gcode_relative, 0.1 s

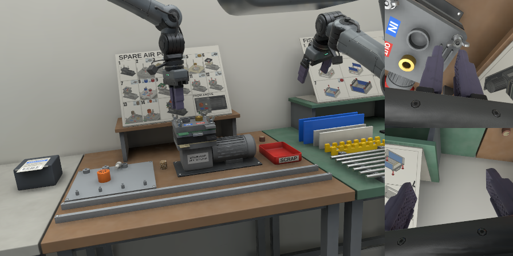R 416 -288 1135, 60 -8 -79, -17 96 -23, 94. L 416 216 1077, 0 0 -100, 94 33 0, 19. Base. Camera -669 340 1268, 96 -15 -24, -17 -98 -9

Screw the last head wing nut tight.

T2 G91 G1 X1.2 Y2.8 Z-0.4 A-0.1 B0.0 C-11.9 S19.0
